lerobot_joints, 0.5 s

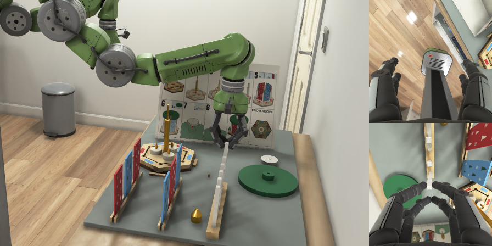R joints 27 4 34 69 129 135 -38, 479 -404 164, 0 0 -100, -77 64 0, 9, tips 18 -14 147, 18 11 147, -18 8 147, -18 -6 147. L joints -6 -54 78 86 125 142 -128, 346 171 221, 0 0 -100, 20 -98 0, 126, tips 18 74 147, 18 -74 147, -18 -74 147, -18 74 147. Torso joints 835. Base. Camera -198 -1298 657, 48 80 -37, 87 -49 7
{"right_j1.pos": 27.3, "right_j2.pos": 3.9, "right_j3.pos": 34.2, "right_j4.pos": 68.8, "right_j5.pos": 129.3, "right_j6.pos": 135.4, "right_j7.pos": -38.4, "right_grip.pos": 7, "right_thumb_x.pos": 18.2, "right_thumb_y.pos": -14.1, "right_thumb_z.pos": 146.7, "right_index_x.pos": 18.4, "right_index_y.pos": 11.0, "right_index_z.pos": 146.7, "right_middle_x.pos": -18.4, "right_middle_y.pos": 8.0, "right_middle_z.pos": 147.5, "right_ring_x.pos": -18.4, "right_ring_y.pos": -5.8, "right_ring_z.pos": 147.2, "left_j1.pos": -5.7, "left_j2.pos": -54.0, "left_j3.pos": 78.2, "left_j4.pos": 85.6, "left_j5.pos": 124.7, "left_j6.pos": 141.7, "left_j7.pos": -128.1, "left_grip.pos": 100, "left_thumb_x.pos": 18.4, "left_thumb_y.pos": 74.0, "left_thumb_z.pos": 146.6, "left_index_x.pos": 18.4, "left_index_y.pos": -74.1, "left_index_z.pos": 146.5, "left_middle_x.pos": -18.4, "left_middle_y.pos": -74.1, "left_middle_z.pos": 146.5, "left_ring_x.pos": -18.4, "left_ring_y.pos": 74.1, "left_ring_z.pos": 146.5, "t1.pos": 834.8, "forward.pos": 0.0, "left.pos": 0.0, "turn_left.pos": 0.0}

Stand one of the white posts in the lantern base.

{"right_j1.pos": 14.9, "right_j2.pos": -5.5, "right_j3.pos": 48.3, "right_j4.pos": 73.0, "right_j5.pos": 113.7, "right_j6.pos": 155.2, "right_j7.pos": -35.8, "right_grip.pos": 0, "right_thumb_x.pos": 18.1, "right_thumb_y.pos": 5.5, "right_thumb_z.pos": 137.5, "right_index_x.pos": 18.4, "right_index_y.pos": -15.5, "right_index_z.pos": 132.0, "right_middle_x.pos": -18.4, "right_middle_y.pos": -17.7, "right_middle_z.pos": 131.7, "right_ring_x.pos": -18.4, "right_ring_y.pos": 21.1, "right_ring_z.pos": 130.8, "left_j1.pos": -5.6, "left_j2.pos": -54.0, "left_j3.pos": 78.2, "left_j4.pos": 85.6, "left_j5.pos": 124.7, "left_j6.pos": 141.7, "left_j7.pos": -128.1, "left_grip.pos": 100, "left_thumb_x.pos": 18.4, "left_thumb_y.pos": 74.0, "left_thumb_z.pos": 146.6, "left_index_x.pos": 18.4, "left_index_y.pos": -74.1, "left_index_z.pos": 146.5, "left_middle_x.pos": -18.4, "left_middle_y.pos": -74.1, "left_middle_z.pos": 146.5, "left_ring_x.pos": -18.4, "left_ring_y.pos": 74.1, "left_ring_z.pos": 146.5, "t1.pos": 834.8, "forward.pos": 0.1, "left.pos": 0.0, "turn_left.pos": 0.0}
